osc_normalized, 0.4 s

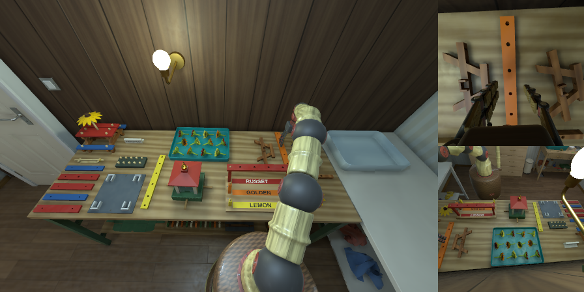R 615 -557 87, 0 0 -100, -36 -93 0, 62. Base. Camera 53 155 927, 62 -23 -75, -35 -94 0

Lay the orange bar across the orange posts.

[0.004, -0.002, -0.019, 0.000, 0.000, 0.000, 0.05, 0.000, 0.000, 0.000]
